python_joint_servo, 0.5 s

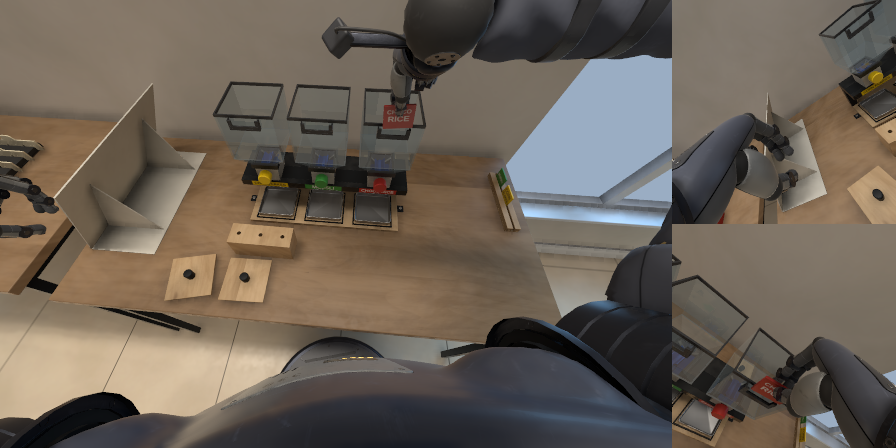R joints 119 46 -101 126 66 -94 91, 501 -187 1141, 14 -13 -98, 95 -25 17, 0, tips 14 40 124, 23 52 126, 5 53 125, -10 43 56, -20 38 54. L joints 103 113 -92 133 83 -50 13, 399 411 1082, 25 -4 -97, -95 17 -26, 18, tips 15 -30 124, 23 -63 125, 6 -64 125, -10 -40 66, -21 -39 60. Torso joints 709. Base. Camera 118 -10 1405, 52 -8 -85, -16 -99 0
right.servo_j([2.081, 0.804, -1.761, 2.200, 1.146, -1.633, 1.582])
right.gripper.move(0.000)
right.move_thumb(0.014, 0.040, 0.124)
right.move_index(0.023, 0.052, 0.126)
right.move_middle(0.005, 0.053, 0.125)
right.move_ring(-0.010, 0.043, 0.056)
right.move_little(-0.020, 0.038, 0.054)
left.servo_j([1.796, 1.978, -1.599, 2.319, 1.448, -0.872, 0.223])
left.gripper.move(0.018)
left.move_thumb(0.015, -0.030, 0.124)
left.move_index(0.023, -0.063, 0.125)
left.move_middle(0.006, -0.064, 0.125)
left.move_ring(-0.010, -0.040, 0.066)
left.move_little(-0.021, -0.039, 0.060)
torso.move(0.709)
base.move(0.000, 0.000, 0.000)

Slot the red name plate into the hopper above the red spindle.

right.servo_j([2.050, 0.828, -1.742, 2.174, 1.162, -1.579, 1.578])
right.move_thumb(0.021, 0.076, 0.104)
right.move_index(0.018, 0.031, 0.115)
right.move_middle(0.005, 0.036, 0.114)
right.move_ring(-0.010, 0.042, 0.056)
right.move_little(-0.020, 0.039, 0.054)
left.servo_j([1.797, 1.978, -1.598, 2.322, 1.446, -0.874, 0.227])
left.move_middle(0.006, -0.065, 0.125)
left.move_ring(-0.010, -0.040, 0.065)
left.move_little(-0.021, -0.039, 0.059)
